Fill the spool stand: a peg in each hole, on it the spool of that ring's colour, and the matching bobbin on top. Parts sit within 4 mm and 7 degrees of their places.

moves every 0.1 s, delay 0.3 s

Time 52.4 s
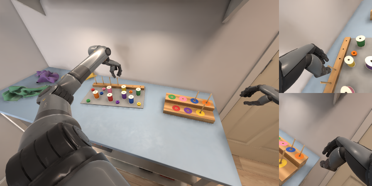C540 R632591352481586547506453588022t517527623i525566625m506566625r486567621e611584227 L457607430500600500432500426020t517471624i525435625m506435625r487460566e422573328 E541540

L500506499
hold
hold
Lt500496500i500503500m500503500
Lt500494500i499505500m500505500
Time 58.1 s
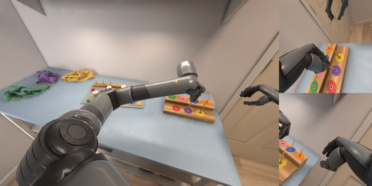C540 R632591352481586547506453588022t517527623i525566625m506566625r486567621e611584227 L575603364503600499415502447000t516459624i524447625m506445624r487460564e468583339 E541540

L500499500
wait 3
L500504500500500499500e497498501
L500507500501500499500e496501500
L500508500
L500508499
L500505499
L500503500
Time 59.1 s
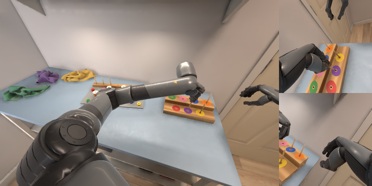C540 R632591352481586547506454588022t517527623i525566625m506566625r486567621e611584227 L575605365503600500415503447000t516459624i524447625m506445624r487460564e467584339 E541540

L500501500
hold
hold
hold
L500505500
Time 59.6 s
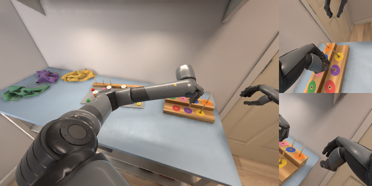C540 R632591352481586547506453588022t517527623i525566625m506566625r486567621e611584227 L575607364503600500415503447000t516459624i524447625m506445624r487460564e466584339 E541540

L500509499
L500509499
L500507500500500499500
L500504500
L500502500
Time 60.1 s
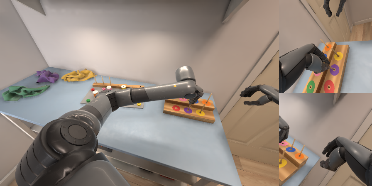C540 R632591352481586547506453588022t517527623i525566625m506566625r486567621e611584227 L575609364503600500415503447000t516459624i524447625m506445624r487460564e466585338 E541540

Lt500502500i500498500m500498500
Lt500508500i501491501m500493500r500500501
Lt500511500i501489501m500491500r500500502
Lt500510500i501488500m500492500
Li501495499
